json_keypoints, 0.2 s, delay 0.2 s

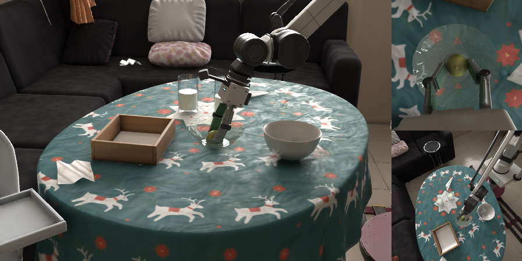R 736 252 744, 33 11 -94, 33 -94 0, 42. Camera 655 1503 1268, 10 -92 -38, -99 -11 1
{"arm": {"points": [696.2, 238.3, 856.7, 726.1, 281.2, 744.3, 746.6, 222.3, 744.5]}}

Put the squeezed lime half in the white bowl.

{"arm": {"points": [696.1, 238.2, 856.5, 727.0, 278.7, 744.2, 745.8, 225.1, 744.4]}}
